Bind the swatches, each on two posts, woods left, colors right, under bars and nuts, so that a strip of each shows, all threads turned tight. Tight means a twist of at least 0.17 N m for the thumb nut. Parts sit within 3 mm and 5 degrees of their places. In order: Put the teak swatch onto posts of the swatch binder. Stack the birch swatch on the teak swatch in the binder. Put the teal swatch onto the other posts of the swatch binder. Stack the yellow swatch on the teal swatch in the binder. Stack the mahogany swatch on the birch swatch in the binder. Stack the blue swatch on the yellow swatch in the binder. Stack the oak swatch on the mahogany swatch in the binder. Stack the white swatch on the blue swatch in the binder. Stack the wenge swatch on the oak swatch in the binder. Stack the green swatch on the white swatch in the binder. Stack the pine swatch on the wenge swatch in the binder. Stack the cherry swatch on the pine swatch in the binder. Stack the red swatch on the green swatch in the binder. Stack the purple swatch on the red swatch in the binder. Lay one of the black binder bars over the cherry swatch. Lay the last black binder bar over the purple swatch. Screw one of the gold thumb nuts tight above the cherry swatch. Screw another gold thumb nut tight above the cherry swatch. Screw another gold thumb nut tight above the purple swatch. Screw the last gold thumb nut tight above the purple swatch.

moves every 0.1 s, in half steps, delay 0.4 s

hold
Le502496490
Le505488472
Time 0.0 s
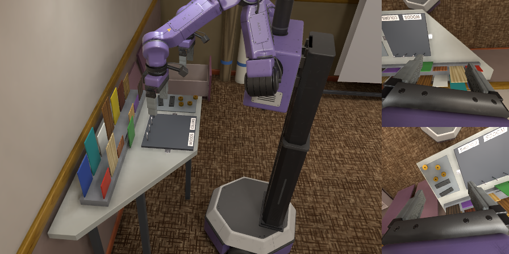C539 R497674574500600500471500404094e550595634 L473663476500600500472500404094e544572506

Le508484460
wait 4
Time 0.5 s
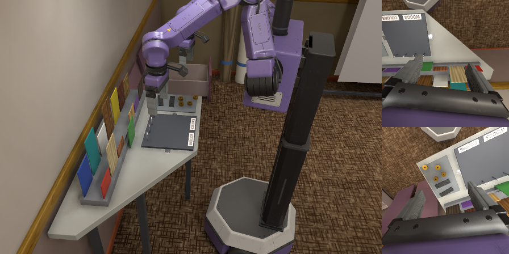C539 R497674574500600500471500404094e550595634 L473663476500600500472500404094e544572504

B499500497
B492500486
B481501468
R506498500 B471501451
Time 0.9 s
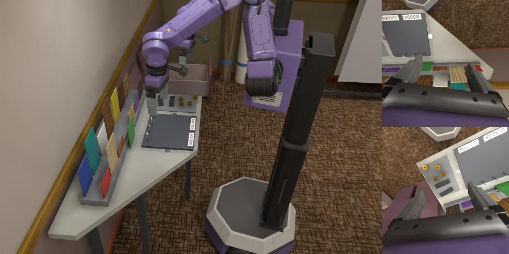C539 R497674574500600500471500404094e550595634 L473663476500600500472500404094e545570500

L510494502 B468502445
R510496502 B471501452
B481501468
hold
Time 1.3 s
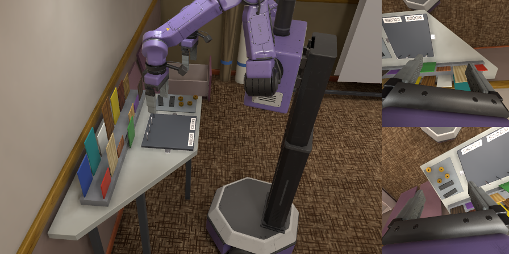C539 R503675578501600500465500406094e557595635 L473664481500600500466500406094e546570501

R486504497 L488508495
hold
L500500500
hold
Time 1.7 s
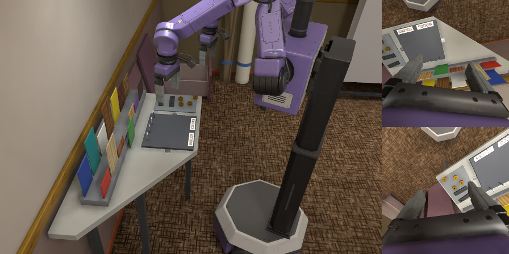C539 R521674585499600500454500411094e582595635 L480662493499600500455500411094e553570504

hold
hold
hold
hold
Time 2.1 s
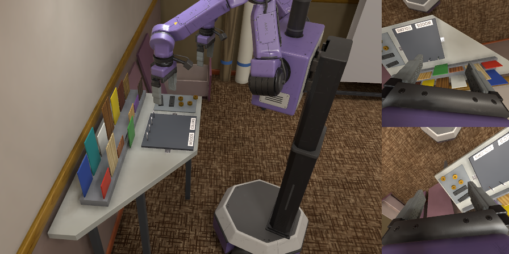C539 R518675585500600500455500411094e582595635 L478663492500600500456500410094e553570504

hold
hold
hold
hold
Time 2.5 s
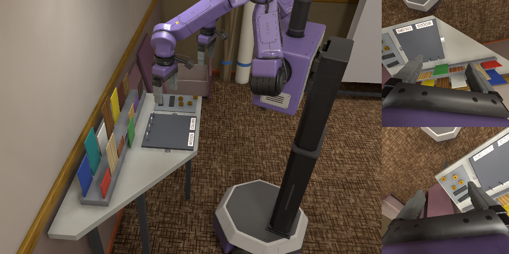C539 R519674585500600500455500411094e582595635 L479663492500600500456500410094e553570504

L500502500
L504510504500502496500
L514520511498502490500e484500489
L523532517499504482500e471498479
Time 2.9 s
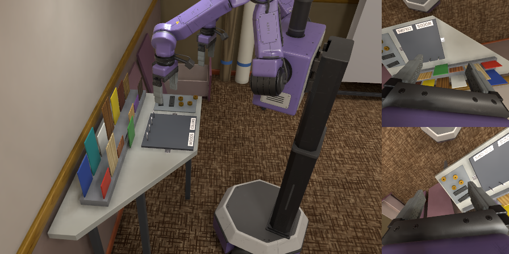C539 R519674585500600500455500411094e582595635 L479663492500600500456500410094e553570504

L531544523499506476500e461498468
L539554530497510470500e450500462
L546562536498514466500e440506453
L554562540498516464500e430510445
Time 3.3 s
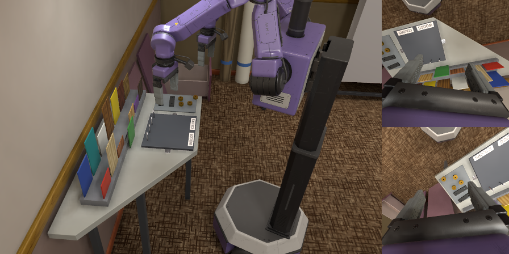C539 R519674585500600500455500411094e582595635 L480665493503600500455501411094e552570504

L558560547498518464500e425516437
L560556553498520466500e417522428
L558550557499522468500e414532420
L551540560503522474500e412544412
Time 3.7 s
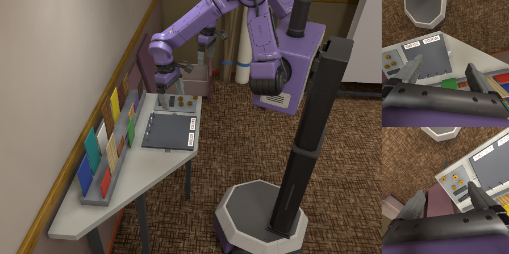C539 R519674585500600500455500411094e582595635 L487674499520598498450508414094e545570498

L541528564507522482500e414554406
L527516567510518490500e418566398
L505510574512508503500e423578396
L472510591515482521500e428588403
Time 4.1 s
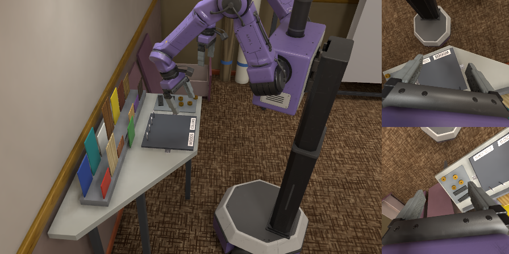C539 R519674585500600500455500411094e582595635 L497684508539592493443518420094e532574487

L439512611520452537500e438592417
L420508621528432543500e445596425
L419502610532430541500e453602428
L416490590536434538500e463606426
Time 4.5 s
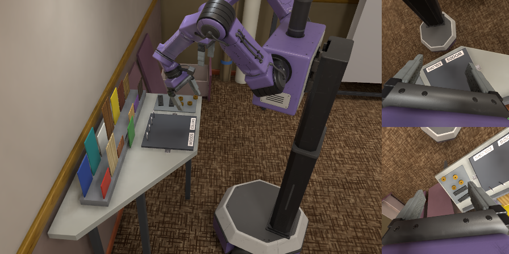C539 R519674585500600500455500411094e582595635 L501687519543590494437525426094e518584471

L409478566540436536500e477608425
L394462543545432534500e491606424
L379446521547426534500e506598422
L370436494547426534500e517588423
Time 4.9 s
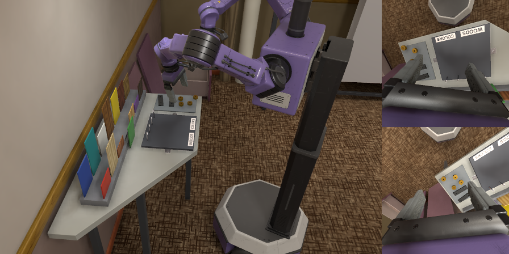C539 R519674585500600500455500411094e582595635 L488688538519597517460524412094e508600458

L377446464532438539500e521576437
L397472433506460546500e522562447
L418500410474482555500e518552463
L436510403453494558500e515542471
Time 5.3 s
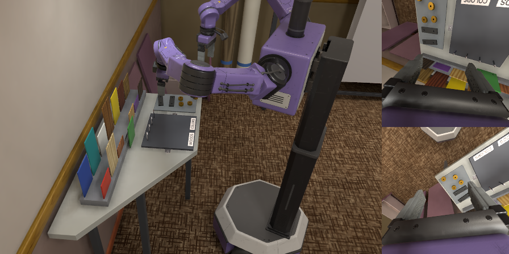C539 R519674585500600500455500411094e582595635 L470682545488590542490541409094e505617445

L446504405447498558500e513532479
L454492416450498552500e511526482
L461484428456498546500e509518488
L471480443462496536500e504516492
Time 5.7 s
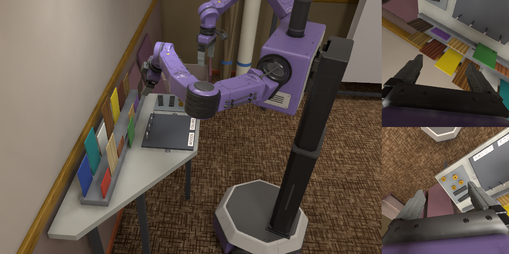C539 R519674585500600500455500411094e582595635 L453677533455582537499541409094e509629436

L480480457471496529500
L487482471481496521500
L493490484489498514500
hold
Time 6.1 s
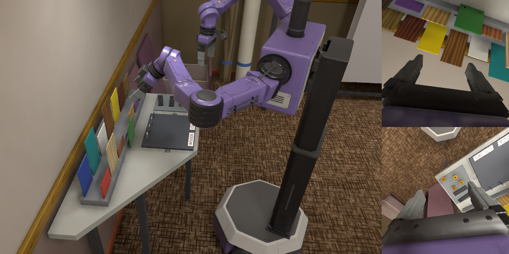C539 R519674585500600500455500411094e582595635 L445676519432572514492513401094e511634432

hold
hold
hold
R502500504 L480528503
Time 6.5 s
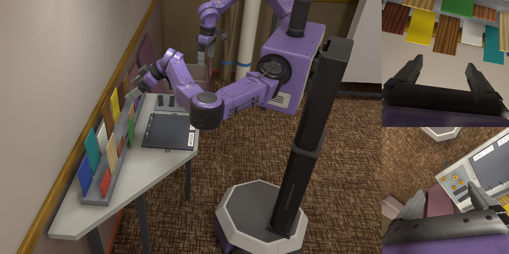C539 R519674585500600500455500411094e582595635 L442673514424565506494501400094e512635431

R504500508500502500500 L460558506498502498500
R505500518500506500500 L436590507
R507500526500508500500 L426606509
R510500537500510500500 L426606509
R516500545500512500500 L436594507
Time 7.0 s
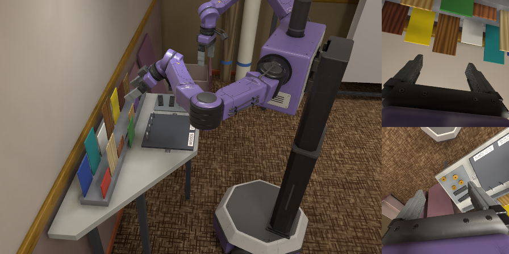C539 R519674585500600500455500411094e582595635 L441675514424564505493501400094e511635432

R522500551500514500500 L458562504
R525500557500518500500
R529498561500520500500
R533500566500520500500
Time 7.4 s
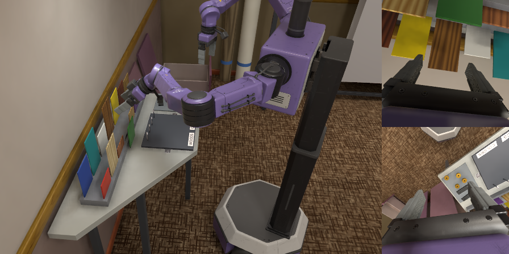C539 R520674590500600500451500413094e585595637 L429692515424565505493500400094e507637437

R535498568500522500500
R539500570500522498500
R541500570500524498500
R545500568500524498500
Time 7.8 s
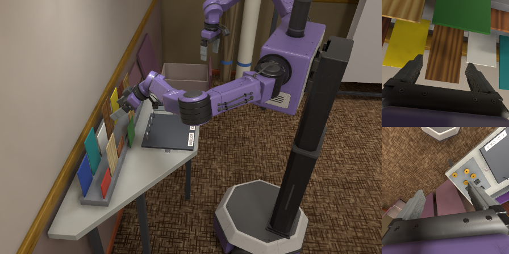C539 R524674599500600500442500419094e591596642 L425698515424565505493500400094e504639441

R549500564500524500500
R551500562502524500500
R551500560502522500500
R552500556502522498500
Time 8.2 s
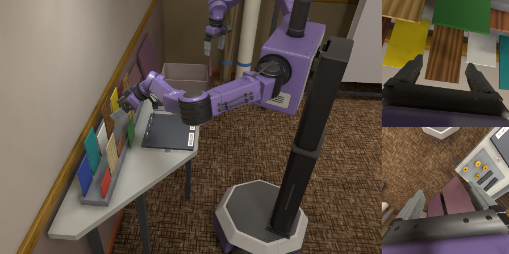C539 R531674611500600499432499427094e602598648 L425698515424565505493500400094e504639441

R552500552500522498500
R550500548500522498500
R548500544500522500500
R546500538500520500500
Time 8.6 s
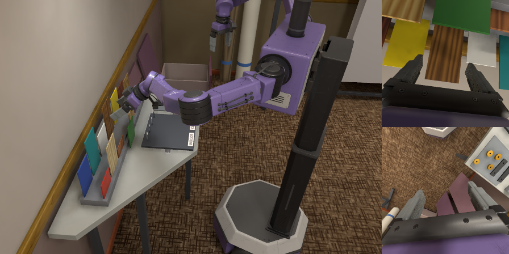C539 R539674622499600500422499437094e614601653 L425698515424565505493500400094e504639441

R543500532502516500500
R539500528502514498500e546540510
R533500522502512498500e538546512
R527500519500512498500
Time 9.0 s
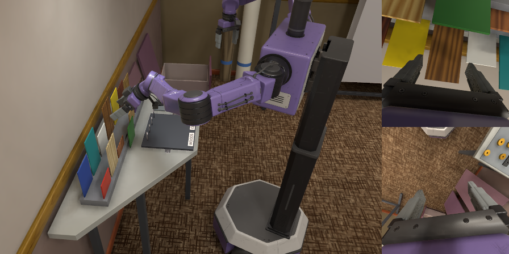C539 R547674630499600499415499447094e625605655 L425698515424565505493500400094e504639441

R519500513 L500500502
R514500509500506500500e514524505
Re510518504 Le498506498
R504500502
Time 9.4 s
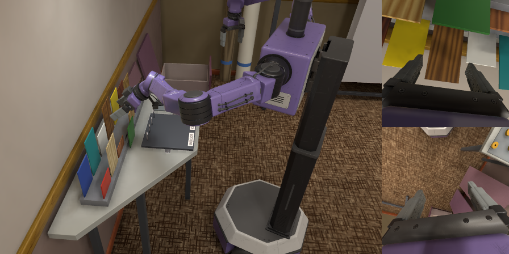C539 R554674634500600500411499455094e634612657 L425698515424565505493500400094e504639441

hold
hold
hold
L488510499
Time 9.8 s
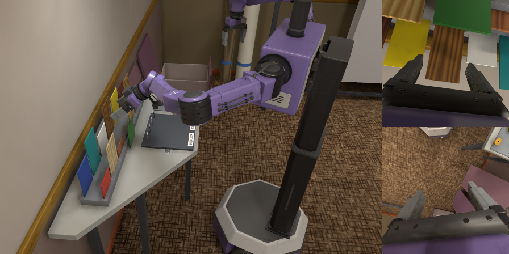C539 R556675636500600500409499458094e637617658 L425698515424565505493500400094e504639441

L476520499
L464528500
L462530502
L468528503
L476522503
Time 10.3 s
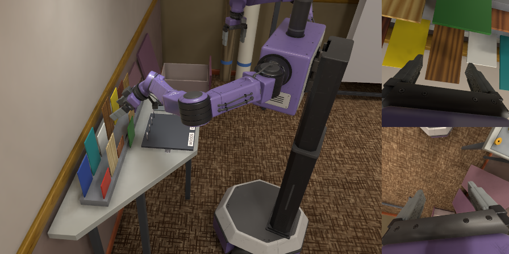C539 R556675636500600500409500458094e637618659 L424698515424565505493500400094e504640441

L484514501
L490508502502500500488
hold
hold
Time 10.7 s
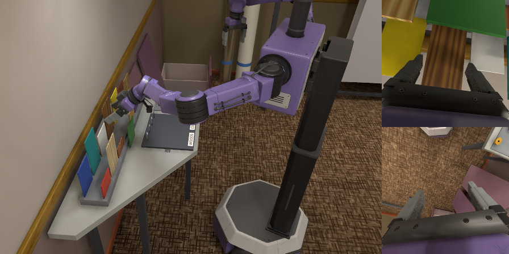C539 R556675636500600500409500458094e637618659 L418703516424565505493500400094e502641444

hold
R498500500 L500500500500500498492
L500488500
L498472500
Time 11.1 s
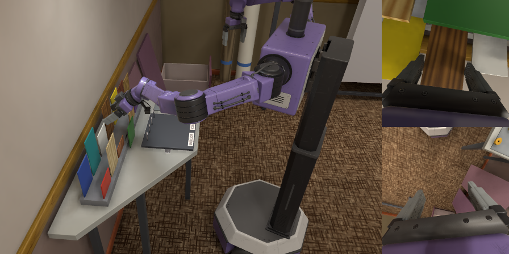C539 R556675636500600500409500458094e637618659 L416705516424565506493500400088e501642446

L498446500
L502426500
L516416503492508498500
L532418505480518495500
L548428504456540498500e515482475
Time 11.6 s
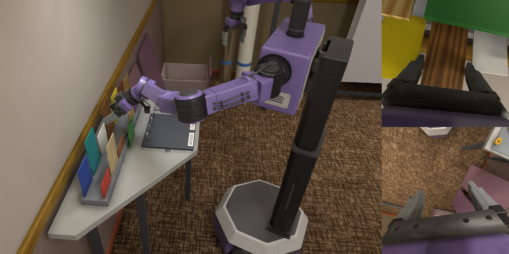C539 R556675636500600500409500458094e637618658 L416703516425566506493500400088e501641446

L558440503436562505500
L566456495415584512500
L572470491405596518500
L581490488397600519500
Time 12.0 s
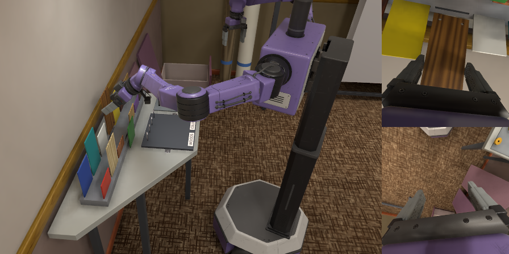C539 R556675636500600500409500458094e637618658 L418691516426567506489497401088e503637443

L589510488395600521500
L599534490393600519500
L608552493391600517500
L618572495389598511500
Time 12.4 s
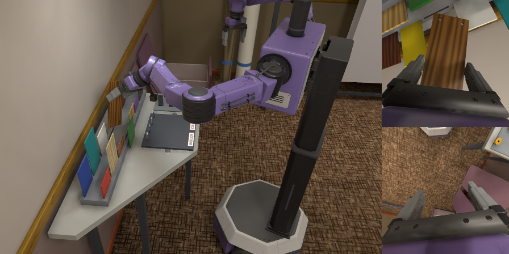C539 R556675636500600500409500458094e637617659 L429682516426566509452457424088e507635437

L624586500390598507500
L626596502390596501500e498516500
L624600504392596497500e487516513
L616600503400594494500
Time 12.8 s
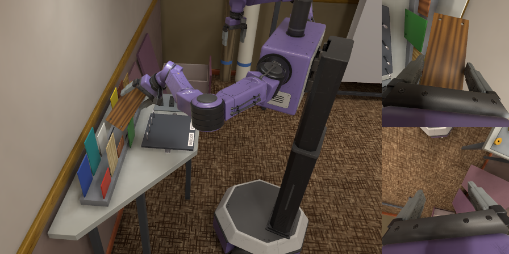C539 R556675636500600500409500458094e637617659 L444686514425565513435424498088e513636429

L606594503408588492500
L588582500424576491500
L568566501440562489500
L542542500462538492500
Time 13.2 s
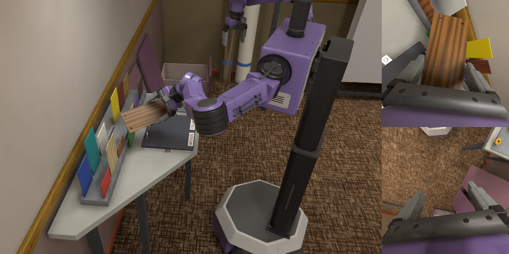C539 R556675636500600500409500458094e637618658 L465701514430571511458448574088e514638429

hold
L506506500494506498500
hold
hold
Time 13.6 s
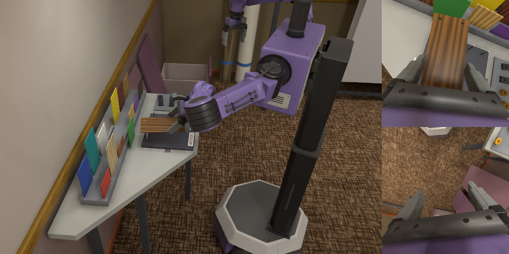C539 R556675636500600500409500458094e637618658 L481715515438579506499492600088e509639434

hold
L500502498
L498504498502500502500
L498510498
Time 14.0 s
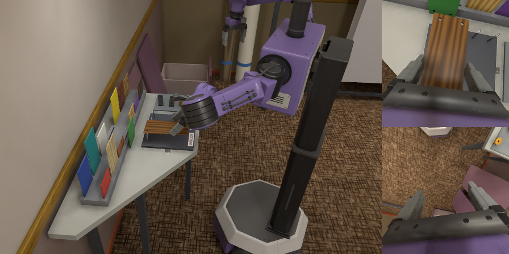C539 R556675636500600500409500458094e637618658 L484718515441580504508500600088e507639436

L498516500
L500524500
L500534500
L502542500e491518516
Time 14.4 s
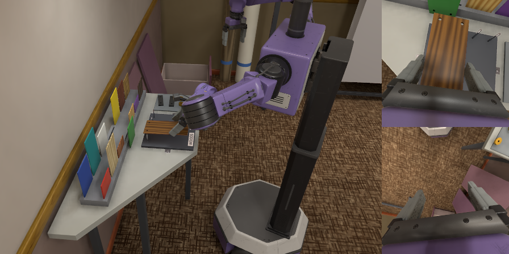C539 R556675636500600500409500458094e637618658 L484718515441580505508499600088e508640436

L502548500
L502548500
L502542500
L502528500
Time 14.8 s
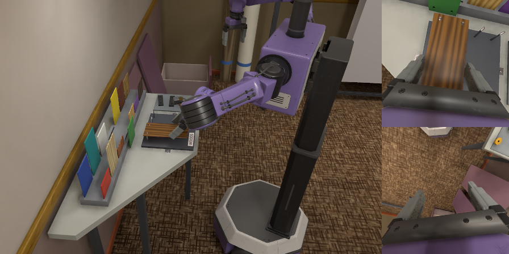C539 R556675636500600500409500458094e637618658 L484723515440580505508499600088e507640437

hold
hold
L500500500
hold
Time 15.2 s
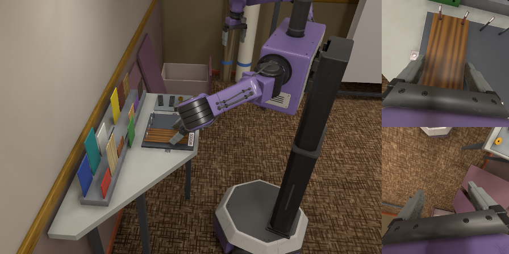C539 R556675636500600500409500458094e637618659 L484730515440580505508499600088e505643440

hold
L500500500500500500510
hold
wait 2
L500494500
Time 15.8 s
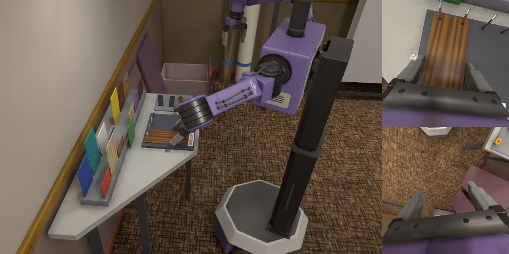C539 R556675636500600500409500458094e637618659 L484731515440580505508499600088e504644441

L500482500
L494470494506492500500
L487462485518476501500
L475458471534456502500
L464456458550436500500
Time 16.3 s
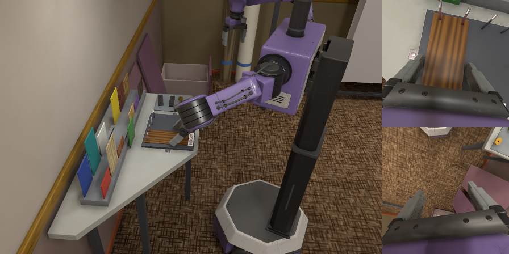C539 R556675636500600500409500458094e637618659 L484731515440580505508499600094e504644441

L452456444564420501500
L443456431576406501500
L435458421586398502500
L430458415592394504500
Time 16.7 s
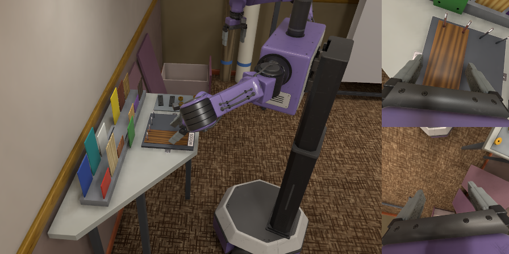C539 R556675636500600500409500458094e637618659 L482725513439579505497491600094e507642436

L424458410596392504500
L422460406598392504500
L420462406600394503500
L420464404602396503500
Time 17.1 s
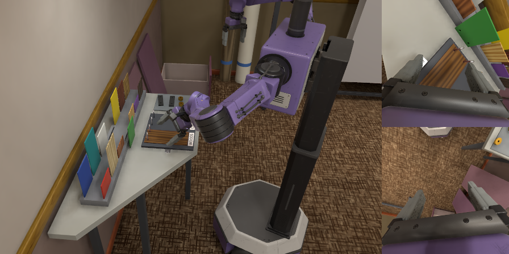C539 R556675636500600500409500458094e637618659 L473718502436577505451454574094e520642424

L422466408604398503500
L426468411606400503500
L434472419602406503500e541516488
L439476425598414502500e530516493
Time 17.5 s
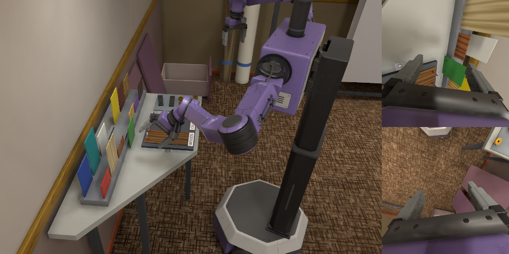C539 R556675636500600500409500458094e637618659 L461711487431572505428431498094e535643415

L449480438586424502500e520512495
L456482448572438501500
L470488465552456502500
L483492479530476501500
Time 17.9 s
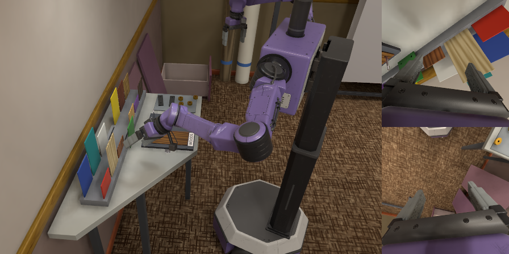C539 R556675636500600500409500458094e637618659 L448706472426567505453455424094e545646411

L494498494512490501500
hold
hold
hold
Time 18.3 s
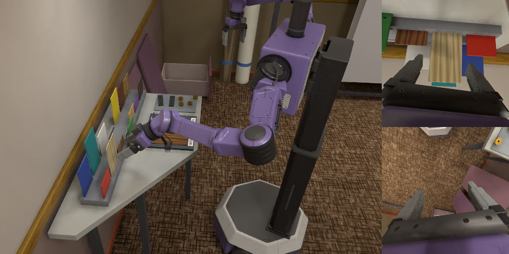C539 R556675636500600500409500458094e637618658 L440703462423564505489495401094e547648411

L488510503
L476518507
L464526508
L462528508
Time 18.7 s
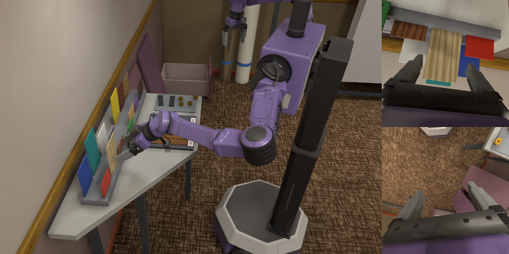C539 R556675636500600500409500458094e637618658 L439703462423564505493500400094e548648411

L468528507
L474522503
L484512501
L490506500500500500488
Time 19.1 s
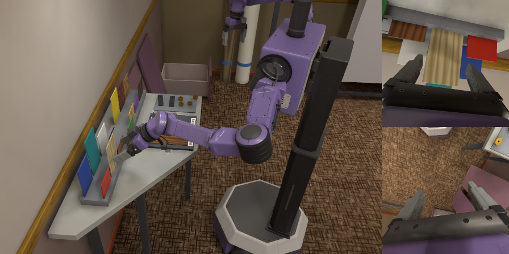C539 R556674636500600500409500458094e637618658 L436705462423564505493500400094e543647412

L496502502
hold
hold
L500500500
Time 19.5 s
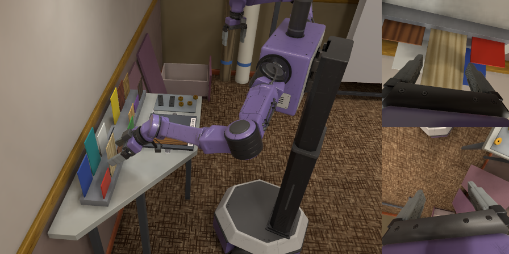C539 R556675636500600500409500458094e637618658 L431709463423564505493500400094e537645414

L500488500500500500492
L500472500
L500446500
L502428502498502502500
L510424510488512501500
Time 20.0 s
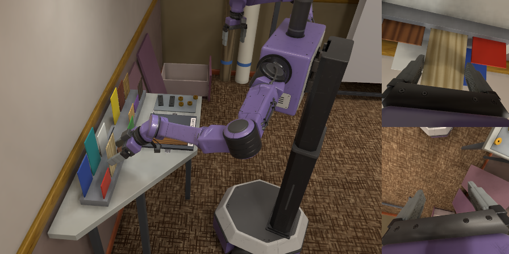C539 R556675636500600500409500458094e637618658 L431709463423564505493500400088e537645414

L519434521472524501500
L534452538450542500500
L548470550432558501500
L561488563416572502500
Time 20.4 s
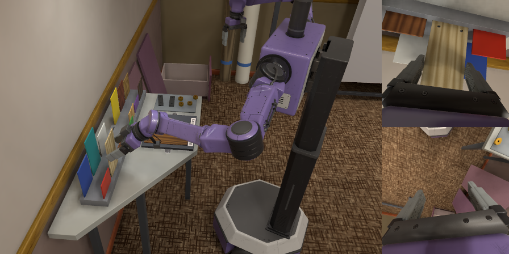C539 R556675636500600500409500458094e637618658 L431702463423564505493500400088e539646413

L569504571404582502500
L578518580396590501500
L582530586394596499500
L586540590394600497500
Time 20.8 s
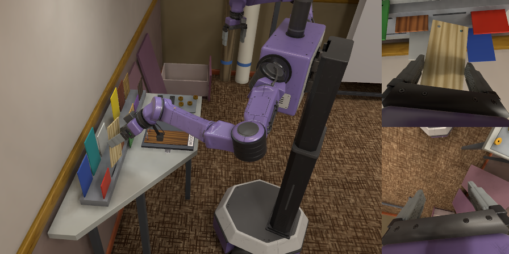C539 R556675636500600500409500458094e637618658 L435693468424565506473477407088e541646412

L588548592394602497500
L590554592396604495500
L588556590398604495500
L582558588402606496500
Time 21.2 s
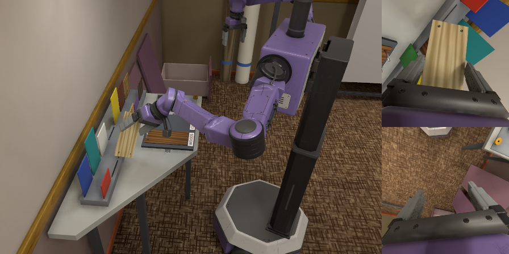C539 R556675636500600500409500458094e637618658 L448695481427568505437435457088e539644413

L576558584404606496500
L567556577412604494500
L559552569418598494500
L546544556432584493500
